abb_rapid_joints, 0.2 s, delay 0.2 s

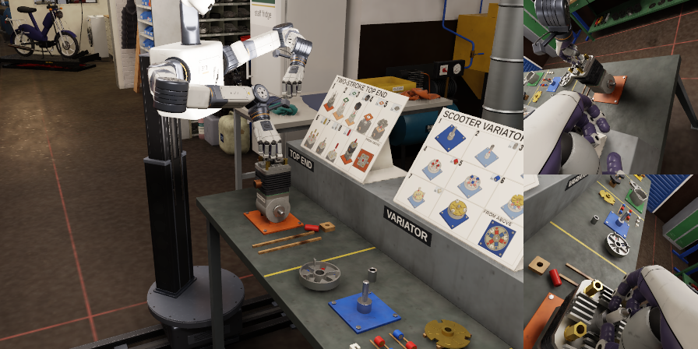R joints 95 53 -104 122 53 -94 114, 508 -260 216, 1 1 -100, 73 -69 0, 8, tips 18 30 107, 19 61 108, 6 45 68, -10 41 57, -21 40 52. L joints 120 63 -113 125 124 -55 -34, 396 152 323, -1 0 -100, -7 100 0, 15, tips 17 -26 106, 17 -68 107, 7 -43 74, -10 -40 66, -22 -40 59. Torso joints 803. Base. Camera 1151 -1700 787, -40 84 -36, 90 43 -1
T_ROB_R: MoveAbsJ [94.5,53.5,-103.5,122.2,52.7,-94.4,113.8], vmax, fine, tool0;
T_ROB_R: g_MoveTo 7.9;
T_ROB_R: Set_thumb [17.9,30.3,107.1];
T_ROB_R: Set_index [19.4,61.2,108.5];
T_ROB_R: Set_middle [5.9,45.2,67.9];
T_ROB_R: Set_ring [-9.5,41.0,57.2];
T_ROB_R: Set_little [-21.3,40.3,52.2];
T_ROB_L: MoveAbsJ [120.2,63.1,-112.7,124.6,123.7,-54.5,-34.4], vmax, fine, tool0;
T_ROB_L: g_MoveTo 14.7;
T_ROB_L: Set_thumb [16.6,-26.1,106.3];
T_ROB_L: Set_index [17.1,-68.2,107.3];
T_ROB_L: Set_middle [6.5,-43.3,73.9];
T_ROB_L: Set_ring [-9.5,-40.0,66.1];
T_ROB_L: Set_little [-21.6,-39.5,59.2];
Set_torso [803.3];
Set_base [0.0,0.0,0.0];

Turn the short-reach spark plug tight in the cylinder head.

T_ROB_R: MoveAbsJ [93.1,49.1,-101.9,118.5,56.8,-101.5,122.9], vmax, fine, tool0;
T_ROB_R: g_MoveTo 0.0;
T_ROB_R: Set_thumb [18.9,43.4,101.1];
T_ROB_R: Set_index [20.4,48.3,101.5];
T_ROB_R: Set_middle [5.9,45.2,65.2];
T_ROB_R: Set_ring [-10.5,41.8,56.5];
T_ROB_R: Set_little [-21.0,40.4,52.2];
T_ROB_L: MoveAbsJ [120.1,63.2,-112.7,124.5,123.8,-54.5,-34.7], vmax, fine, tool0;
T_ROB_L: g_MoveTo 14.6;
T_ROB_L: Set_thumb [16.6,-25.9,106.3];
T_ROB_L: Set_index [16.8,-68.2,107.2];
T_ROB_L: Set_middle [6.5,-43.4,73.7];
T_ROB_L: Set_ring [-9.6,-40.1,66.1];
T_ROB_L: Set_little [-21.4,-39.5,58.8];
Set_base [0.1,0.0,0.0];
